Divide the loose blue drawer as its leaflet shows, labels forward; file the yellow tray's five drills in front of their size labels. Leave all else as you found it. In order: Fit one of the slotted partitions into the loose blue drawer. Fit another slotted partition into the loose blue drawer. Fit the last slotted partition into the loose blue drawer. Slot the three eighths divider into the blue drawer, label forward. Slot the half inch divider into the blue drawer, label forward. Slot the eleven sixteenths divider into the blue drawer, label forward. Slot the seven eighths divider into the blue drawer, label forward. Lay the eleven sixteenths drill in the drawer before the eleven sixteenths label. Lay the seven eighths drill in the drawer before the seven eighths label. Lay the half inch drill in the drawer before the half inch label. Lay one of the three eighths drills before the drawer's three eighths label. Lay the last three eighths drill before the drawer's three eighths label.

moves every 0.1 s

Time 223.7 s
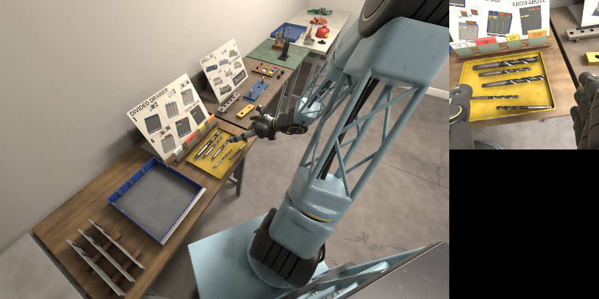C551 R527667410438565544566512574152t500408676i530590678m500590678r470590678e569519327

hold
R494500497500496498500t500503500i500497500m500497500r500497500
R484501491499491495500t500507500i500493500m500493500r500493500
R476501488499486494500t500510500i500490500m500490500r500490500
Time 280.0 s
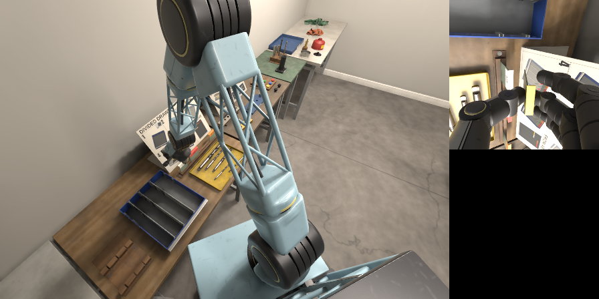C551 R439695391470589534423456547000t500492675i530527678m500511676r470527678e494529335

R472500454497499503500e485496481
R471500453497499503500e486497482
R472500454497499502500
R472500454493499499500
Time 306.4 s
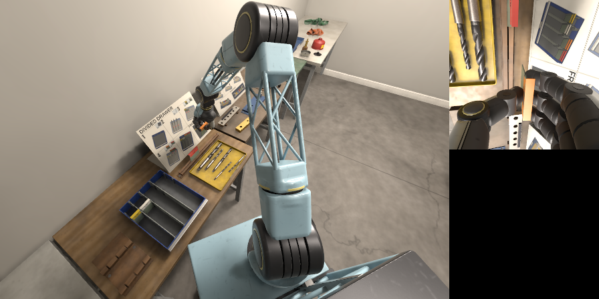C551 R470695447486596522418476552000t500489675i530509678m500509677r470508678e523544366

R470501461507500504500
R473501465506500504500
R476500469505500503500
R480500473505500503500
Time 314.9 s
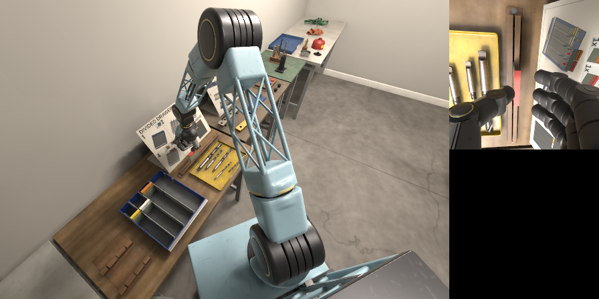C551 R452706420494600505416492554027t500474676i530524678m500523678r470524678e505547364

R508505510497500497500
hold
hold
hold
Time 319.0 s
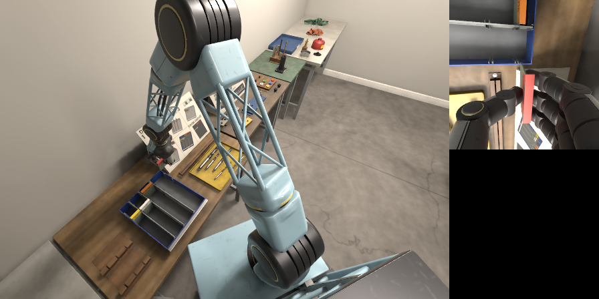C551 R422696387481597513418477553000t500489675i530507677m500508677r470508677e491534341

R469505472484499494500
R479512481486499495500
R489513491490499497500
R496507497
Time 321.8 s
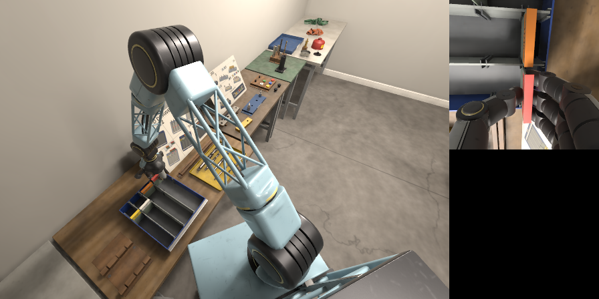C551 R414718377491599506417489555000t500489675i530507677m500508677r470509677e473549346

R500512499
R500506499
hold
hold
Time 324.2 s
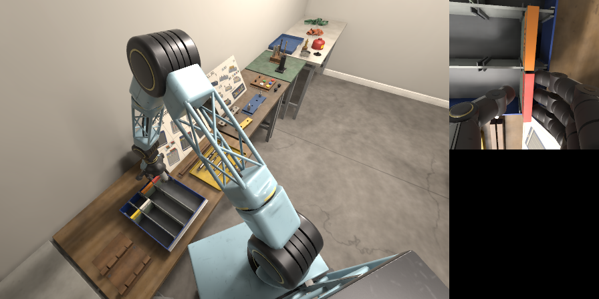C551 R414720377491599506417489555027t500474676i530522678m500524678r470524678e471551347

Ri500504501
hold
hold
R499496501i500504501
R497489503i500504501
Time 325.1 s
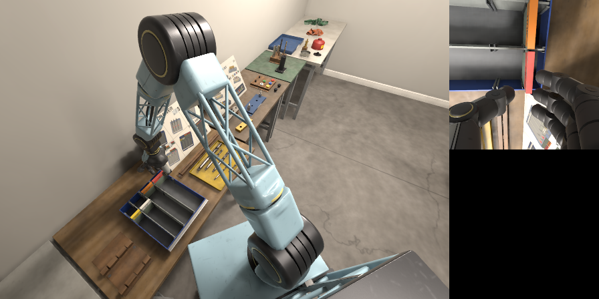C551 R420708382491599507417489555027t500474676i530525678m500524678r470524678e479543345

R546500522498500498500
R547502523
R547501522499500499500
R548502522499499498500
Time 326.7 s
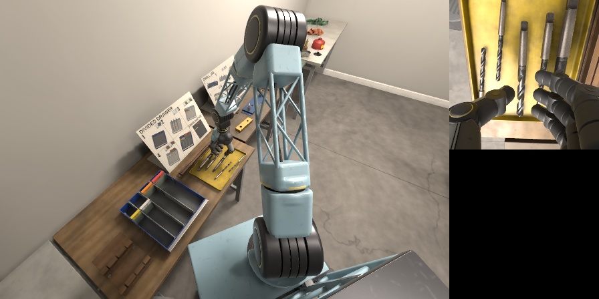C551 R499718419499600500416500554027t500474676i530524678m500524678r470524678e531547370

R507523503
R501510500
hold
hold
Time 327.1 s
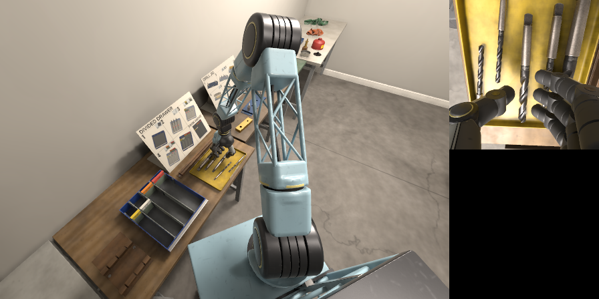C551 R500722419500600500416500554027t500474676i530524678m500524678r470524678e530552373

hold
hold
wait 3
R500499500t500502500i500498500m500498500r500499500
Rt500503499i500497499m500499500
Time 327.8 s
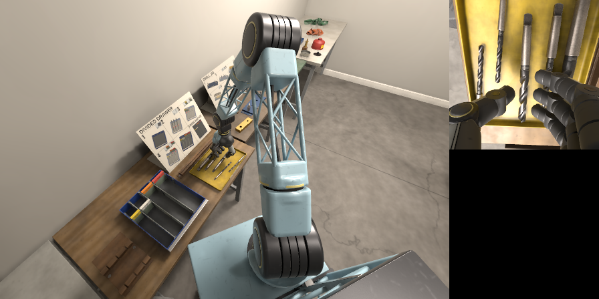C551 R500722419500600500416500554027t500474676i530524678m500524678r470524678e530551373

R500502501t500502500i500498500m500499500
R499512503500499499500
R499522505
R499524503
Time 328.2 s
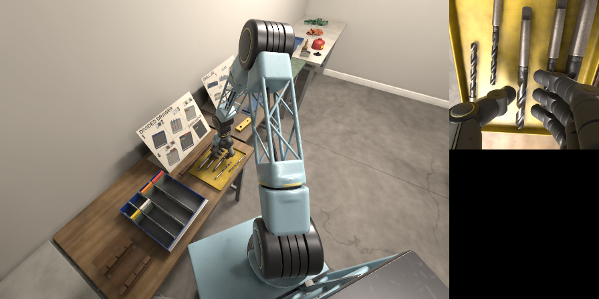C551 R500728421501600500415501553024t500476676i530522678m500523678r470523678e529555376

R500519501
R500510500
R500504500500500500500
Ri500502500
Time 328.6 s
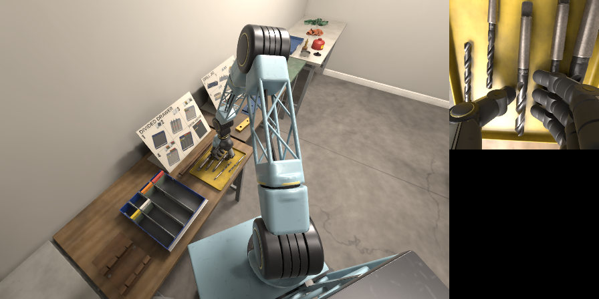C551 R500731421501600500415501553024t500475676i530521678m500522678r470522678e527559379

hold
hold
Rm500500501
Ri500502501r500501501
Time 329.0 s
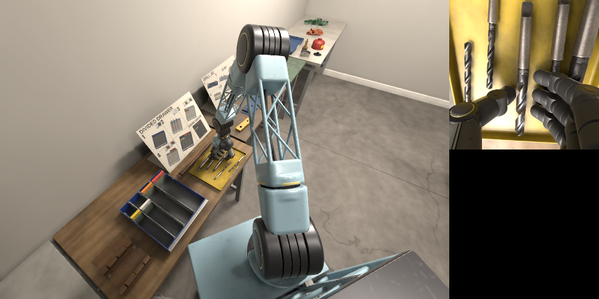C551 R500731421501600500415501553024t500475676i530522678m500522678r470522678e527559378

hold
Rt500499500
hold
Rt500500501i500501501m500500501r500500501
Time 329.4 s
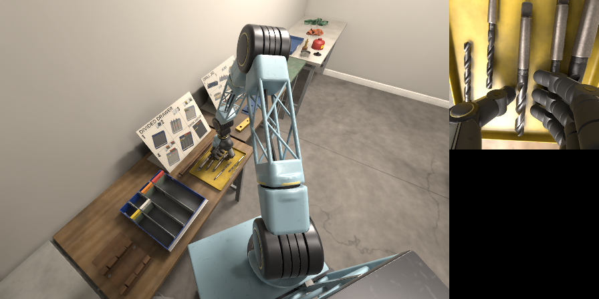C551 R500731421501600500415500553024t500475676i530522678m500522678r470522678e527558378

R501503499t500504500i500497500m500496500r500497500
Ri500496500m500495500r500495500
R501503499t500506500i500495500m500494500
R500502500i500495500m500495500r500495500
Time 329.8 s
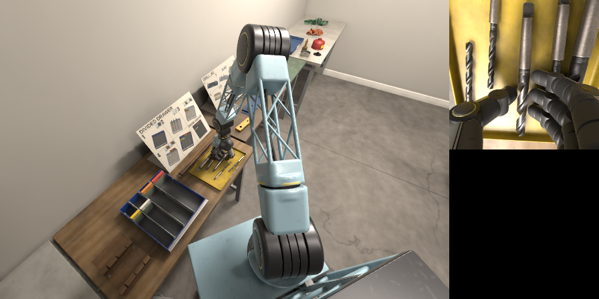C551 R500731421501600500415501553016t500478676i530518678m500517678r470517678e527558378

Rt500505500i500495500m500495500r500495500
Rt500500499i500495500m500499500r500495500
Rt500503499i500499500m500499500r500499500
Rt500514494i500495497m500494497r500495497
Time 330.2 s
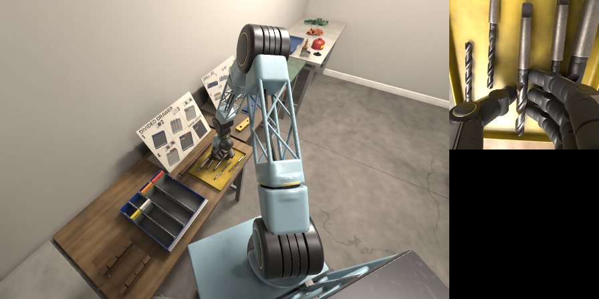C551 R500731421501600500415501553014t500478676i530515678m500515678r470515678e527558378

Rt500525490i500491496m500489496r500491496
Rt500529486i500487494m500486494r500487494
hold
Rt500526488
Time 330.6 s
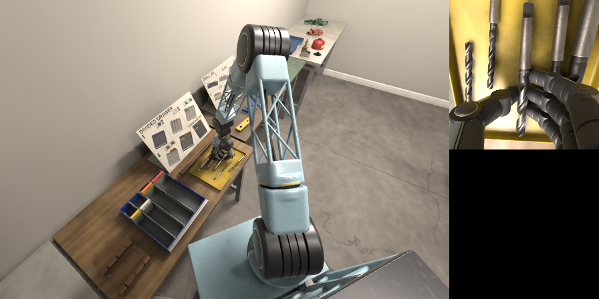C551 R500731421501600500415501553010t500481675i530515677m500515678r470514677e527558378

Ri500487495
hold
hold
R500494500
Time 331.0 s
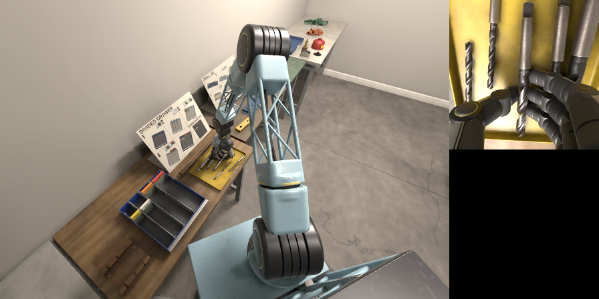C551 R500731421501600500415501553010t500481675i530515678m500515678r470514677e527558378

R500483500
R500466500
R499452499
R494447494
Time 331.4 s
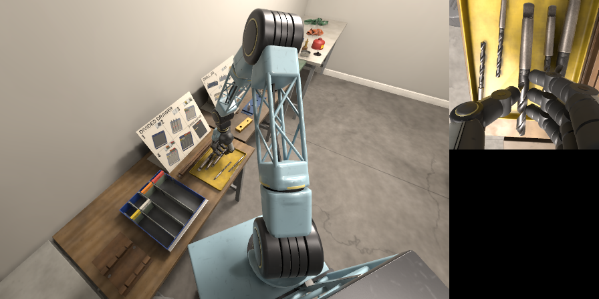C551 R500718421501600500415500553009t500482675i530515678m500515678r470514677e530549371

R490450488500502500500
R484464483500509498500
R480480478501516496500e474482477
R475491474502518495500e473489483
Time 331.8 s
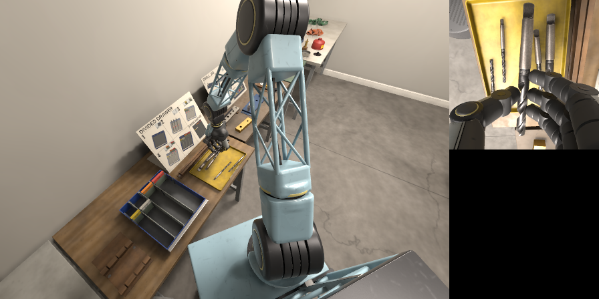C551 R492702412504600502425502566009t500482675i530515678m500515678r470514677e526537359

R473496471502518495500e473492486
R473499470502517496500e467494485
R472500469501517496500
R471499469501517496500
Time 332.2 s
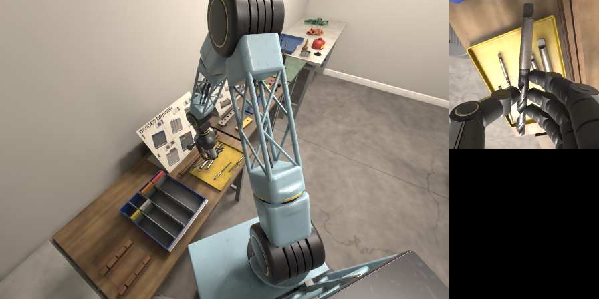C551 R480702399511599502446504584009t500482675i530515678m500515678r470514677e512534352

R472499468502518496500
R471500468502518495500
R470500467502518495500
R470500467502518495500
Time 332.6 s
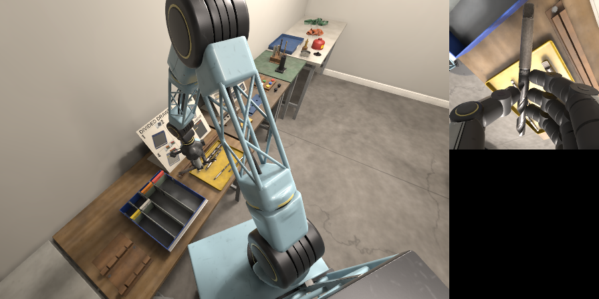C551 R469702387517598502468504595009t500482675i530515678m500515678r470514677e495533343

R470500467502518495500
R470500467502519495500
R470500467502519496500
R470500467502518496500
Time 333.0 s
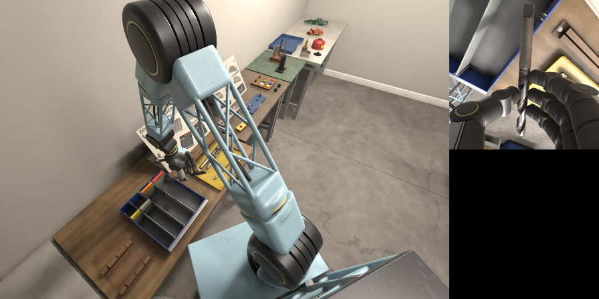C551 R456702372524597499496502600009t500482675i530515678m500515678r470514677e480535333

R470499467502518496500
R470500467502519496500
R470500467502519495500
R471500468502519495500
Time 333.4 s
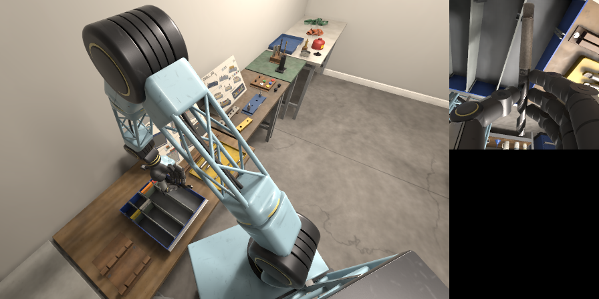C551 R442702355531595494528497596009t500482675i530515678m500515678r470514677e469537324

R470500468502518496500
R473500470501516497500e484508488
R478500475501514497500e487507491
R486499484501510498500e492504494
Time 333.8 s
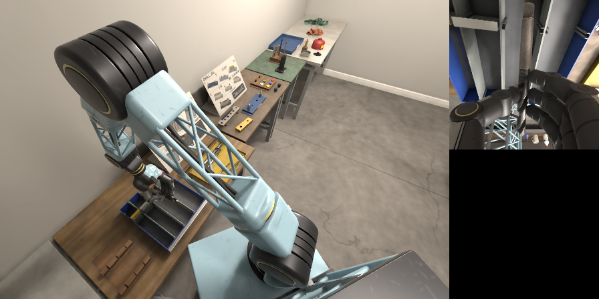C551 R432702344534594489548493588009t500482675i530515678m500515678r470514677e461541318

R494499493
hold
hold
R500501500499500499500
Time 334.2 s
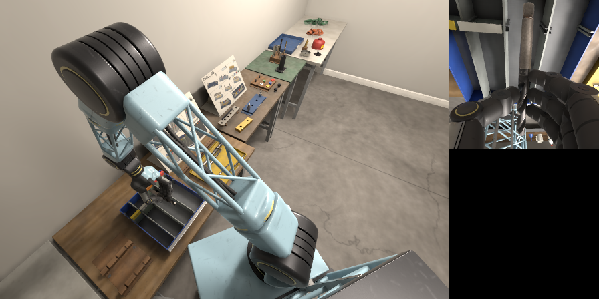C551 R430702343534593488551493586009t500482675i530515678m500515678r470514677e460541318

R501512501498500497500
R502523502496500494500t500524489i500486494m500486494r500486494
R500528502495501492500
R500528501495501493500
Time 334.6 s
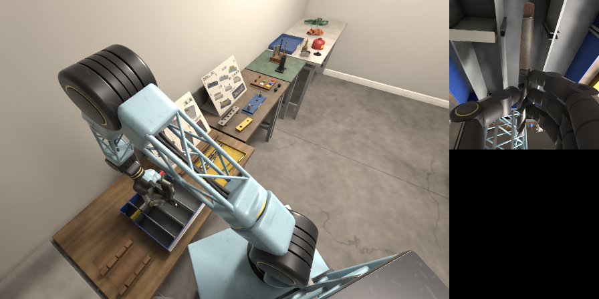C551 R431712343542589482551493586009t500482675i530515678m500515678r470514677e453551322

R500522500497500496500
R501514500
R500506500
hold
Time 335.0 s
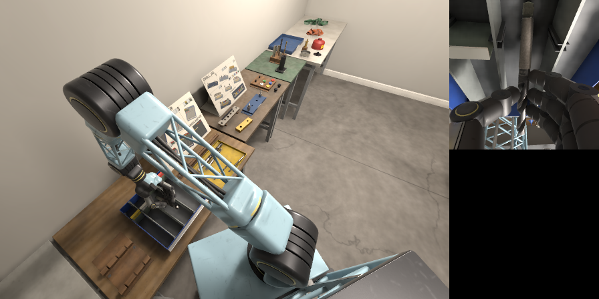C551 R431718343544587481551493586009t500482675i530515677m500515678r470514677e448558325

hold
hold
R501500500t500512495i500493497m500493497r500493497
Rt500500499i500499500m500499500r500500501
R500499500t500499500i500501500m500501500r500501500
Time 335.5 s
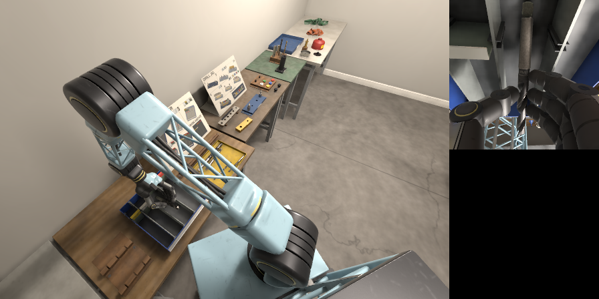C551 R431718343544588481551493586010t500481675i530515677m500514678r470514678e448558325

hold
Rt500496501i500505500m500506500r500505500
Rt500492500i500508500m500509500r500509500
Rt500493501i500508501
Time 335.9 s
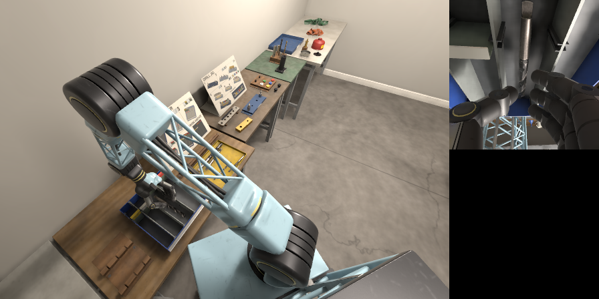C551 R431718343544588481551493586020t500477675i530520677m500521678r470520678e448558325

hold
hold
Ri500503500
Ri500504500
Ri500504501
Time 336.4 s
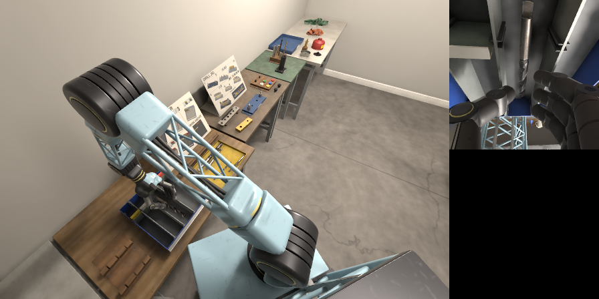C551 R431718343544588481551493586026t500474676i530523677m500524678r470524678e448558325

Ri500504501
hold
Ri500504501
R501491501
R501474501
R506470507498497501500i500500501
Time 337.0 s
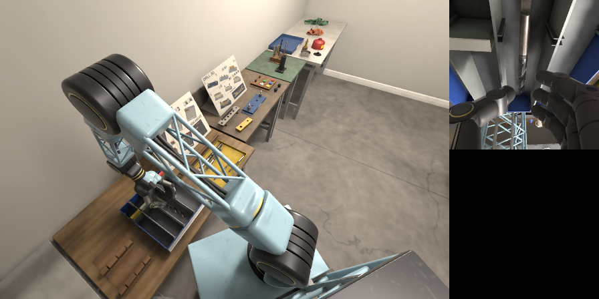C551 R431713343544588481551493586026t500474676i530526678m500524678r470524678e451554324

R515482519496490503500i500498500
R522495529493485504500
R525500533492483505500
R526501533493483505500
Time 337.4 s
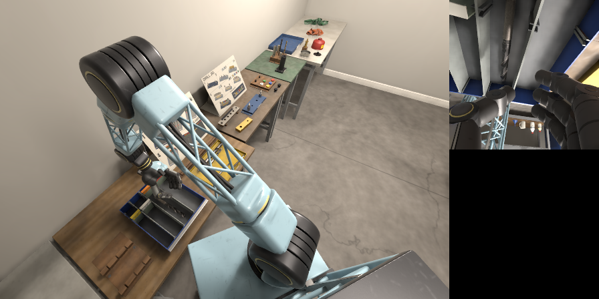C551 R438708352543588481536502593026t500474676i530525678m500524678r470524678e459549331

R525501532493483505500
R525501532493483505500
R526501534493483505500
R526501533493483505500
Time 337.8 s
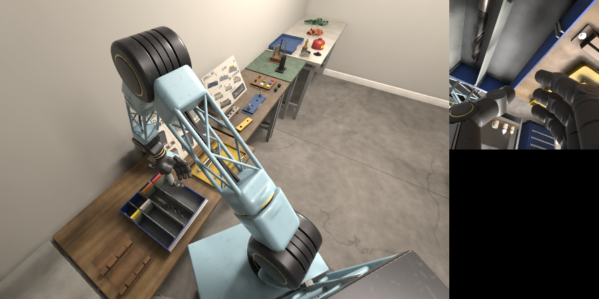C551 R449709367541590483510514598026t500474676i530524678m500524678r470524678e468549341

R525501532493483505500e527500526
R525501533493483505500e528501526
R526501534493483506500e526502524
R525502533493484506500e526503523
